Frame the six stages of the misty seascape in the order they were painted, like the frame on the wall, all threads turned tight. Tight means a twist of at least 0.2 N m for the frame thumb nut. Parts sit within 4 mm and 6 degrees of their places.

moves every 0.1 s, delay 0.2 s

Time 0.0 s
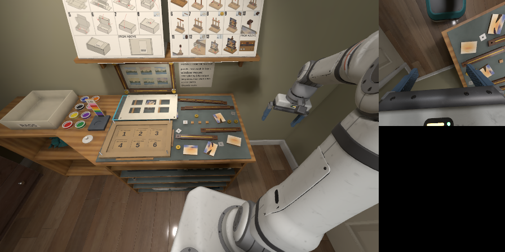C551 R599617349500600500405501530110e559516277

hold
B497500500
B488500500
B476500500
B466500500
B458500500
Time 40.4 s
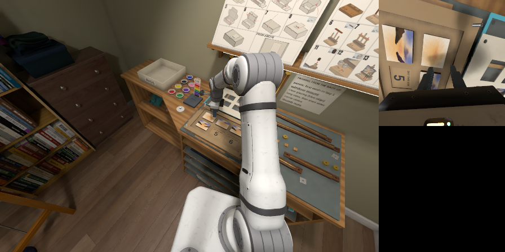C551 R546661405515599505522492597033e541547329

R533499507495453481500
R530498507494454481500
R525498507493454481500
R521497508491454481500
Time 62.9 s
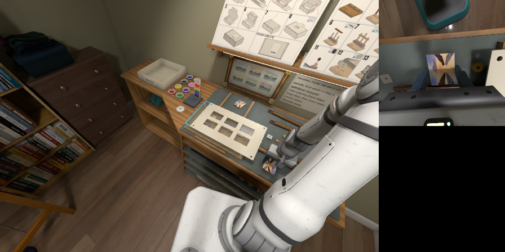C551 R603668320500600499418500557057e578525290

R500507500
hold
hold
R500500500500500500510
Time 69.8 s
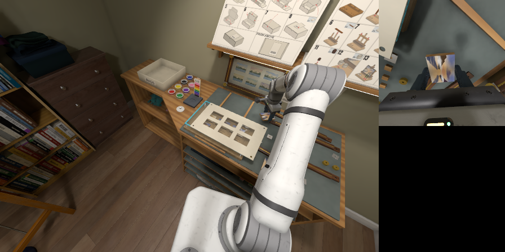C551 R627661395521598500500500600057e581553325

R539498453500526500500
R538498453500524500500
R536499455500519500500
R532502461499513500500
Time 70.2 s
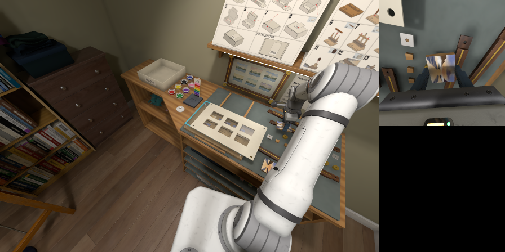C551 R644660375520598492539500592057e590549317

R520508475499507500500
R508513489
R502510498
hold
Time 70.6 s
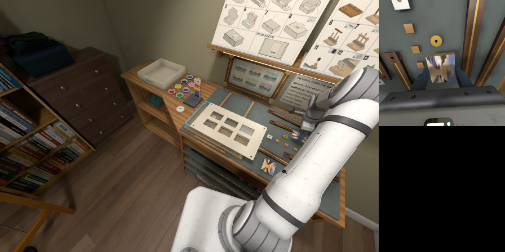C551 R657661358517598488558500582057e598549311

hold
hold
R500504500
R500508500501500500500
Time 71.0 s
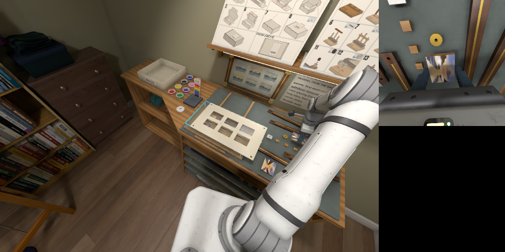C551 R658664358517598487558501582057e599550311

R500510500
R500510499
R500511499
R500510500
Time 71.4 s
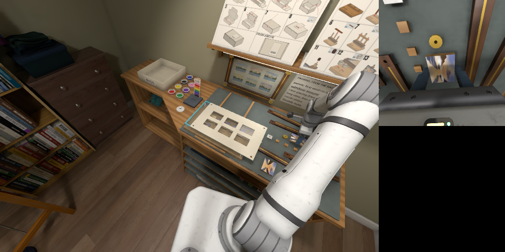C551 R658668358517598488558500582057e599551312

R500506500
hold
hold
R500500500500500500510
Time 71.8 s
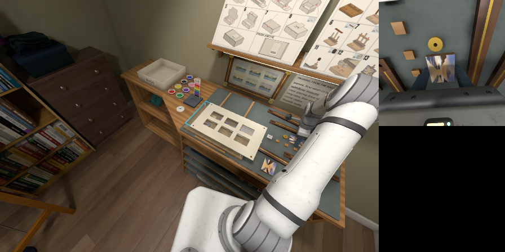C551 R658671358517598488558500582057e601553313

R500500500500500500507
hold
hold
R500498500
R500491500
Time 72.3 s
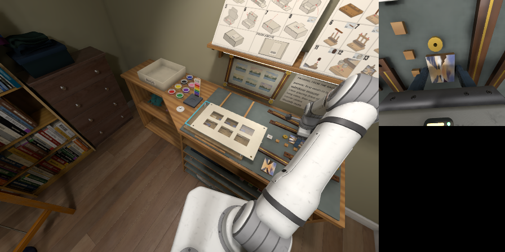C551 R658671358517598488558500582064e601553313

R497482501500499500460
R485474505498493499500
R471470511495485499500
R457475517493478498500
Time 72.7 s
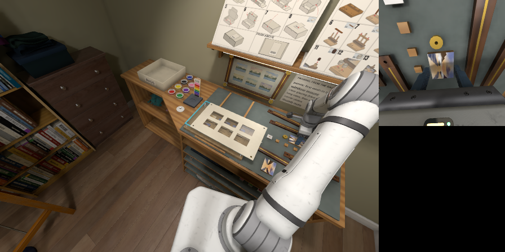C551 R657666358517598488556500583051e599551312

R449484519492474498500
R444488518490471497500
R443488516490470497500
R443487513491470497500
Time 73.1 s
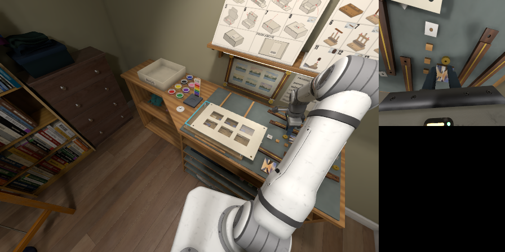C551 R637656365525596485525509597024e586543313

R443488510491469497500
R442489508490468497500
R441490506490468496500
R441491502490467496500
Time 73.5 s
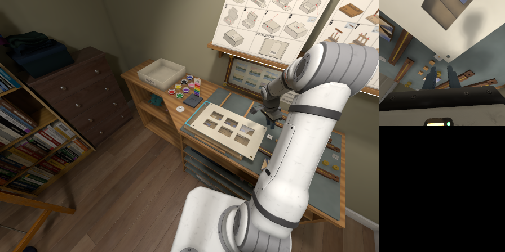C551 R612651371538591486479523595024e569537314

R441492499490466496500
R442493497490466495500
R441495494490465494500
R441497491490464494500
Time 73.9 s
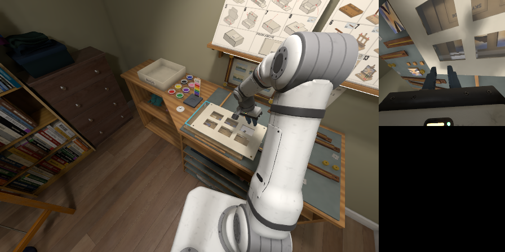C551 R586647372549587495438539568024e553531311

R442498488490463493500
R443500485490463492500
R444503482490462492500
R445504479490461491500
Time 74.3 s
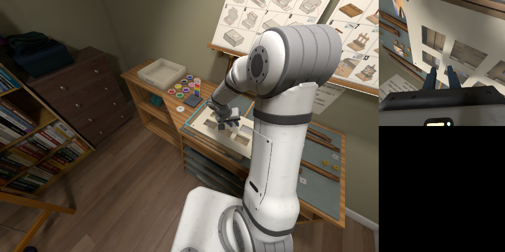C551 R560646368557581512419555519024e539527304

R449505477491463490500
R461509480496471487500
R474513485503479485500
R486517490509486483500
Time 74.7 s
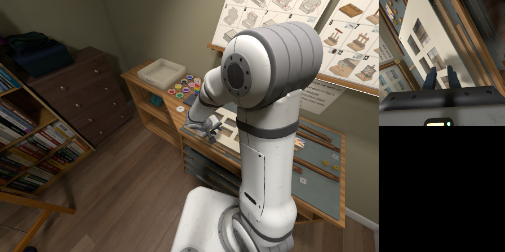C551 R537648360557575534432566468024e527525297

R494517494512492482500
R497515497512495484500
R497511498510496488500
R498505498506498493500
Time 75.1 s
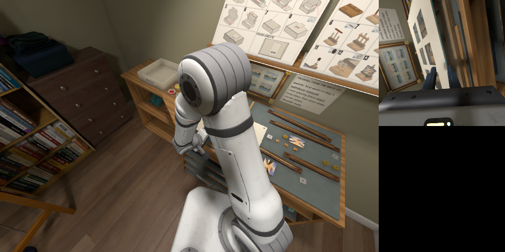C551 R531655356566553554459585467024e510533302

hold
hold
hold
R503502502503498497500
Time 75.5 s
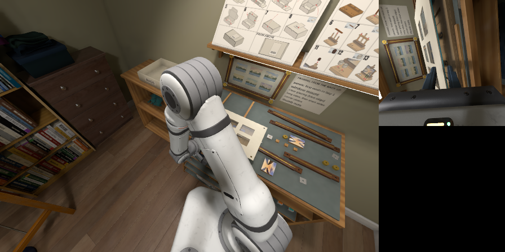C551 R530657355568542560467591473024e501541307

R506504505506495494500
R507505509509492490500
R509505511512490488500
R508505511514490487500
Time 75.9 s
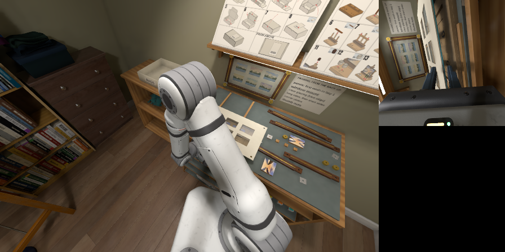C551 R532658357567534565474594477024e499544309

R507503510515490488500
R505501508513491490500
R504500505509494493476
R502498503505497496500
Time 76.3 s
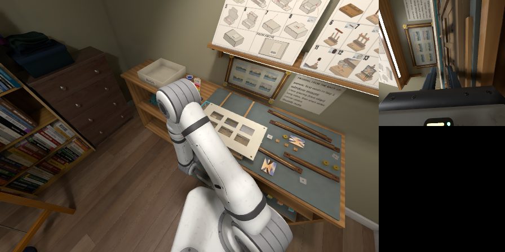C551 R535660361560507579495600495024e494561321

R501497501
hold
hold
hold
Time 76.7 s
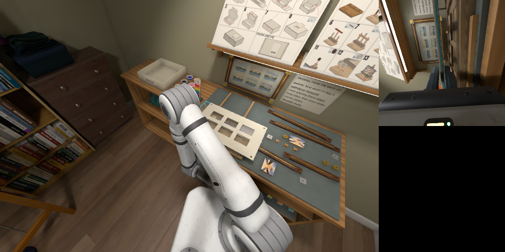C551 R535659362557499582500600501008e493568326

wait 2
R500499500
R500496500501500499500
R500493500
R500491500502500499500
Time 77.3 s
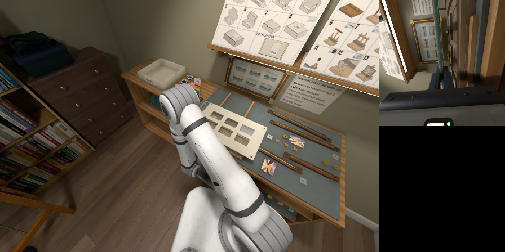C551 R535659362557499582500600501006e494568326

R500491499503500498500
hold
hold
hold
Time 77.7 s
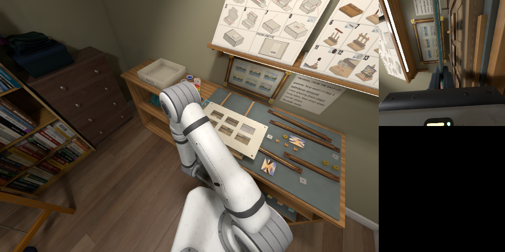C551 R536656362557499582500600502006e494565324

R503492505
R508485511
R517477521501500500500
R526474530499501500500
R535482537498501501500
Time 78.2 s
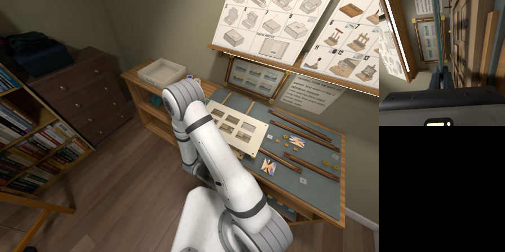C551 R537653364557498582500600502006e498562325

R540492541497501502500
R539498540497501503500
R534500536497501503500
R530501533496500503500
